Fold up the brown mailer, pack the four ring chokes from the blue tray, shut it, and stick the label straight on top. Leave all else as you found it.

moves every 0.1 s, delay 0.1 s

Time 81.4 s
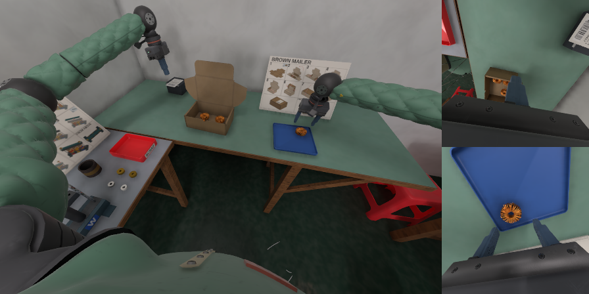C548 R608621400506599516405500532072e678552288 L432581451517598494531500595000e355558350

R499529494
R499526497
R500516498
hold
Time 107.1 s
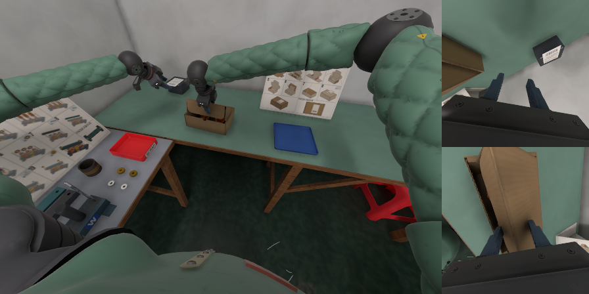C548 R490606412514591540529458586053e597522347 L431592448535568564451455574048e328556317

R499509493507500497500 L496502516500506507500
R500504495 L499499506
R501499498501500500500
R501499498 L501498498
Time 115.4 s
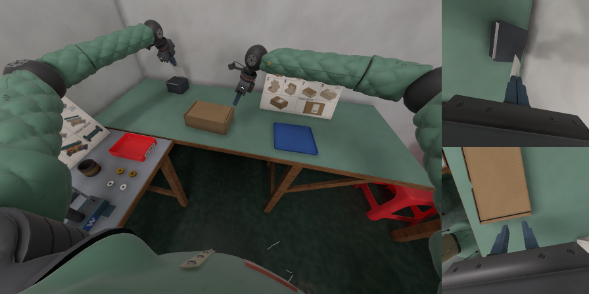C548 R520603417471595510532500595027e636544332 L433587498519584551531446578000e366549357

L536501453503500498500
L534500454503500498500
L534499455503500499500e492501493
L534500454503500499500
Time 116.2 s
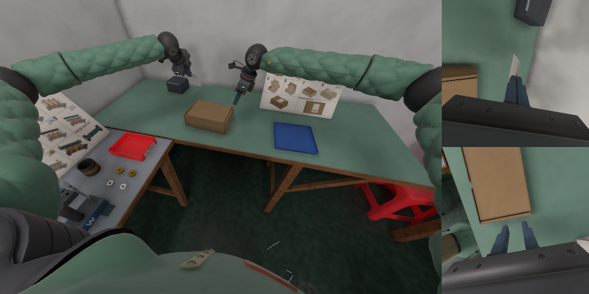C548 R520602417471595510532500595027e635543333 L459586463521578558528438573000e352548347

L534500454503500499500e503501503
L534500454503500499500
L534501453503499499500
L535499454503499498500
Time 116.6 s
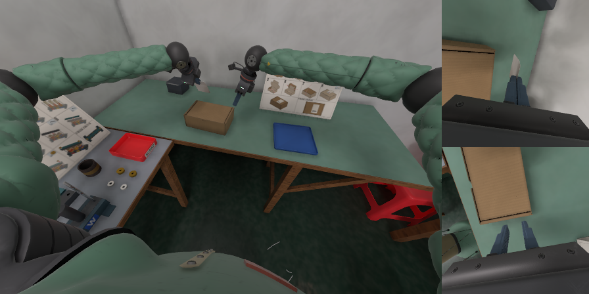C548 R520603418471595510532500595027e635544333 L474588441522575563526433570000e351550346

L534499454503500498500
L530500459502500499500e513502511
L523500469502500500500
L515499480
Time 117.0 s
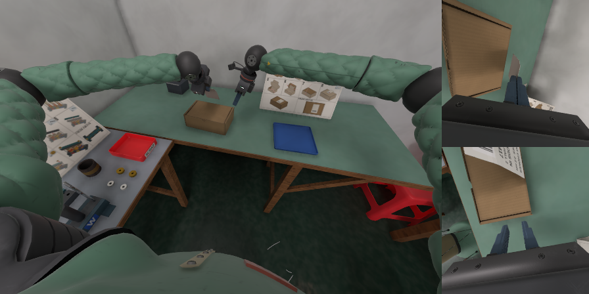C548 R520603418471595510532500595027e635544333 L486588426523572566524430567000e354551349

hold
L501498497500500499500
L500498499
hold
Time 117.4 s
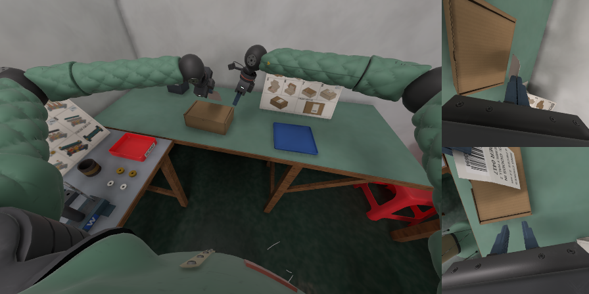C548 R520603418471595510532500595027e635544333 L490588421524571567524429567000e355551350

R498499500 L501503499
R493500501 L501512499
R484503504 L500521499
R474506507500501500500 L499526497
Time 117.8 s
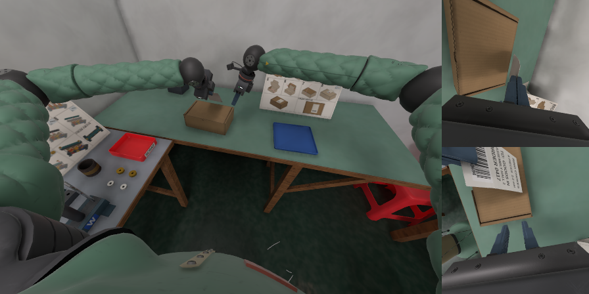C548 R518603418471595510532500595027e634544334 L490592421524571566524429567000e355552350

R468508510 L497526493
R464509510500501500500 L497525488
R465509510 L497522486e499511498
R467509510 L498522487e498510498
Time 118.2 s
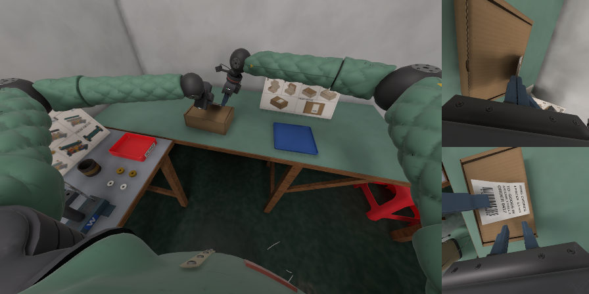C548 R504607423471595510533501594027e623546340 L489604418524571566524429567000e354557349

R472510508501501500500 L499521490e499509499
R481511505 L499520493
R490510503 L499514496
R494510501 L500506498
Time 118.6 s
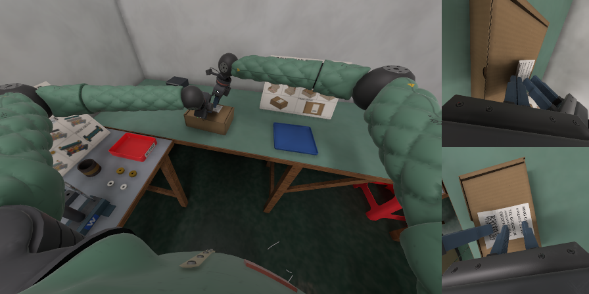C548 R494612426472595510534500594027e612548345 L488613415524571567524429567000e353561348

R496509500
R498509499
R500506499
hold
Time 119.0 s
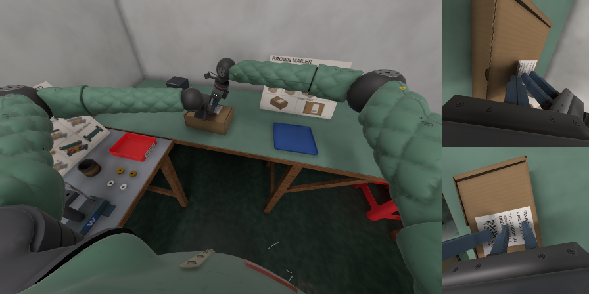C548 R492616427471595510534500594027e610551346 L488614414524570567524429566000e353562347

R501503499
hold
hold
L500498498500500500510
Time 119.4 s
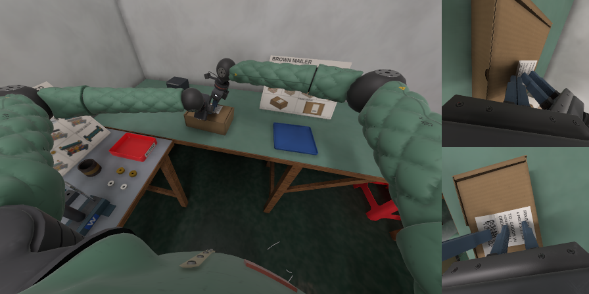C548 R492616427471595511534499594027e610551347 L488614415524570567524429566000e353562348

hold
hold
hold
L499497496496500501510
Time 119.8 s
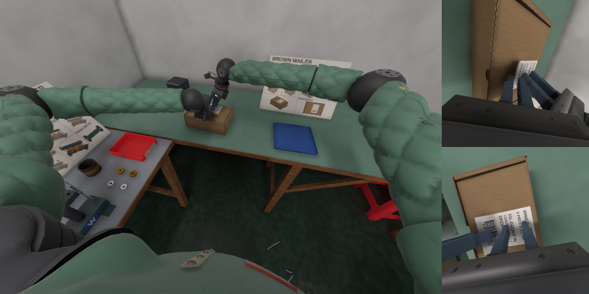C548 R492616427472595511534499594027e610551347 L488614415524570567524429566010e353562348

L498495491491500503500
L494491484487500505504
L488486478485500506500
L477481480486500505500
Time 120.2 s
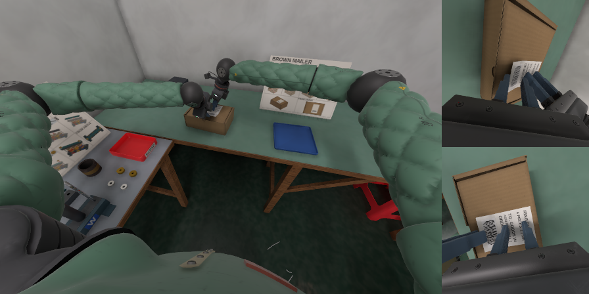C548 R492616427472595511534499594027e610551347 L486613412521578559526437573024e353559348

L464477492490500504500
L454474502493500503500e474486475
Re495508502 L450472506494500502500e473487471
R500500497 L451473507494500502540e477491473
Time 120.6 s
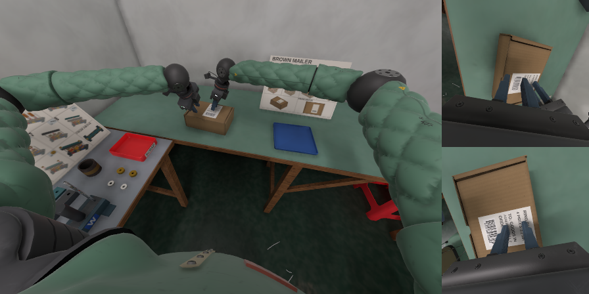C548 R492616427472595511534499594027e610551347 L469603408516588545530452583024e345553340

R499494494 L452473508494500502540e480493475
R496491485 L452472508494500503540e482493477
R492492472 L452471508494500503540e484493479
R491499470 L458473507495500502530
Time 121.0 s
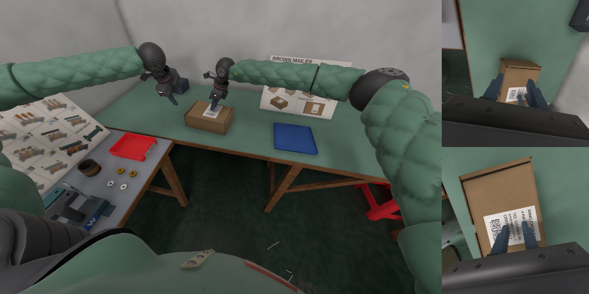C548 R491615424472595511534500594027e611550346 L452593411514592538531460586050e335548327

R495507481 L468480505496499501500
R499510493 L481487504
R501505498 L493494503499500501500
R501497499
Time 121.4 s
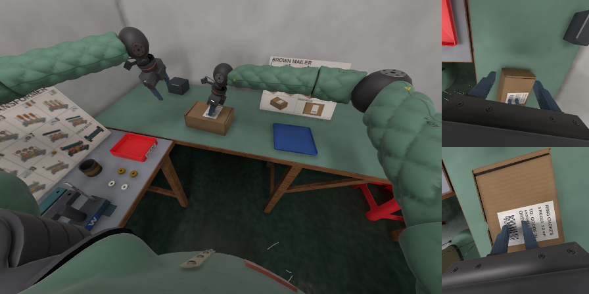C548 R489617417471595511534499594027e613551346 L437585414512594532531465588080e330547321

R501489499 L501499499
R507477497499500500540
R518466493499500498540
R530465489499500497540
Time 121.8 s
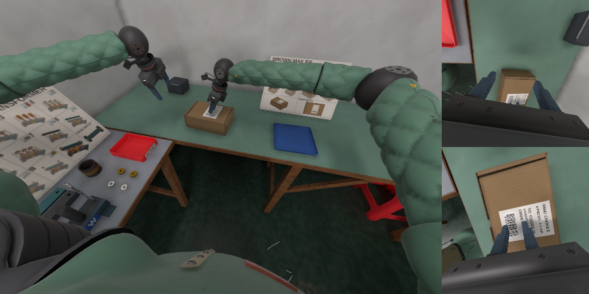C548 R490613416472595510534500594027e614548345 L437586414512594532532466589080e330547320

R539470486499500496540e521481489
R545476485498500495524
R546477486498500494500
R545478486497500494500
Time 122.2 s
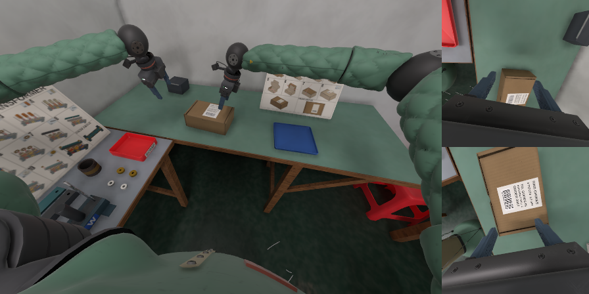C548 R505600412477597509534500594079e625538339 L437585414512594532532466588080e330547321

R544478485497500494500
R539481487498500495500
R529485490499500496500
R518491494
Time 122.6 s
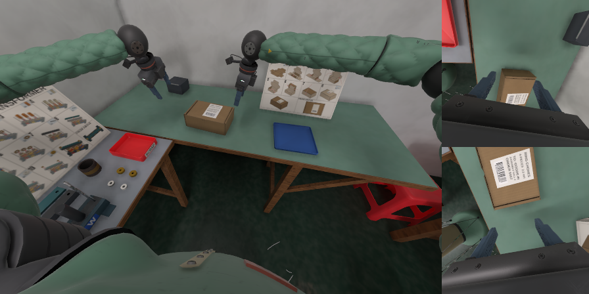C548 R524591406485599506534500594079e636532332 L436585414512594532532466588080e330547321

hold
hold
hold
R501498498
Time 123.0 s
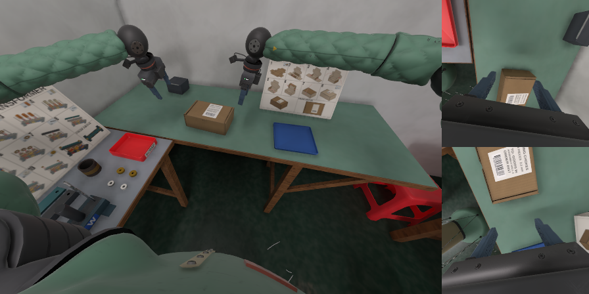C548 R527590405487599505534500594079e638531330 L436585414512594532532466588080e330547321

hold
R501498498500500500500
R501498498
hold
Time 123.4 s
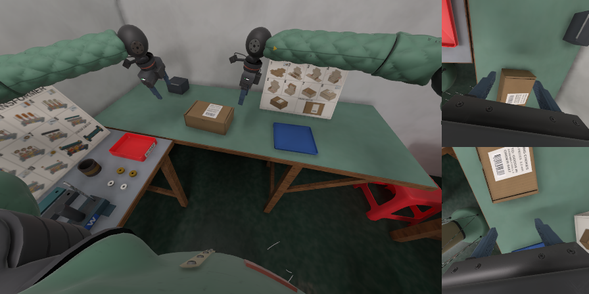C548 R527590405487599505534500594079e638531330 L436585414512594532532466588080e330547321

hold
hold
hold
hold
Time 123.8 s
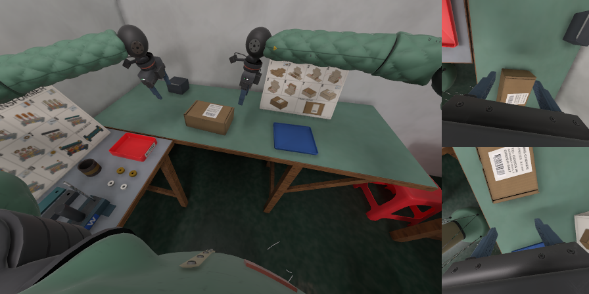C548 R527590405487599505534500594079e638531330 L436585414512594532532466588080e330547321

hold
hold
hold
hold
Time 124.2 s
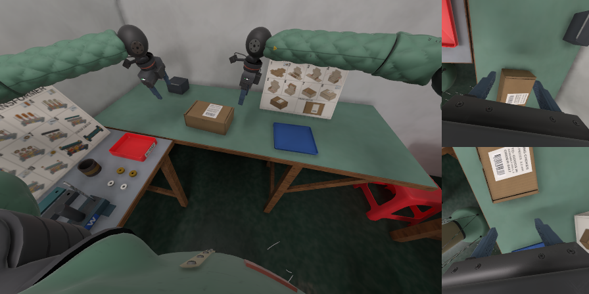C548 R527590405487599505534500594079e638531330 L436585414512594532532466588080e330547321

done
